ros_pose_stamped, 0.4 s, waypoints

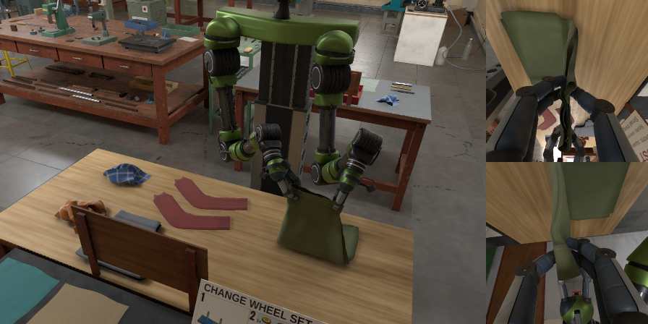R 413 214 1049, 2 65 -76, -100 5 1, 0, tips 0 -9 146, 12 6 147, -12 7 148. L 414 354 1048, 1 -20 -98, 100 -6 2, 0, tips 0 5 147, 12 -9 148, -12 -10 147. Base. Camera 1465 406 1832, -79 -30 -53, -37 93 3
right_pose: {position: {x: 0.4128, y: 0.2138, z: 1.0488}, orientation: {x: -0.647, y: 0.679, z: 0.242, w: 0.248}}
right_gripper: {position: 0.0000}
right_thumb: {thumb_x: 0.0000, thumb_y: -0.0086, thumb_z: 0.1458}
right_index: {index_x: 0.0115, index_y: 0.0061, index_z: 0.1469}
right_middle: {middle_x: -0.0115, middle_y: 0.0074, middle_z: 0.1481}
left_pose: {position: {x: 0.4137, y: 0.3539, z: 1.0484}, orientation: {x: 0.724, y: 0.682, z: -0.066, w: 0.076}}
left_gripper: {position: 0.0000}
left_thumb: {thumb_x: 0.0000, thumb_y: 0.0054, thumb_z: 0.1468}
left_index: {index_x: 0.0115, index_y: -0.0092, index_z: 0.1475}
left_middle: {middle_x: -0.0115, middle_y: -0.0098, middle_z: 0.1471}
base: {forward: 0.0000, left: 0.0000, turn_left: 0.000}

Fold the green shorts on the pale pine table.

right_pose: {position: {x: 0.4061, y: 0.2126, z: 1.0508}, orientation: {x: -0.646, y: 0.681, z: 0.242, w: 0.247}}
right_thumb: {thumb_x: 0.0000, thumb_y: 0.0215, thumb_z: 0.1262}
right_index: {index_x: 0.0115, index_y: -0.0182, index_z: 0.1329}
right_middle: {middle_x: -0.0115, middle_y: -0.0197, middle_z: 0.1331}
left_pose: {position: {x: 0.4055, y: 0.3551, z: 1.0505}, orientation: {x: 0.725, y: 0.682, z: -0.070, w: 0.072}}
left_thumb: {thumb_x: 0.0000, thumb_y: -0.0264, thumb_z: 0.1256}
left_index: {index_x: 0.0115, index_y: 0.0166, index_z: 0.1337}
left_middle: {middle_x: -0.0115, middle_y: 0.0157, middle_z: 0.1342}
base: {forward: -0.0002, left: -0.0001, turn_left: 0.000}
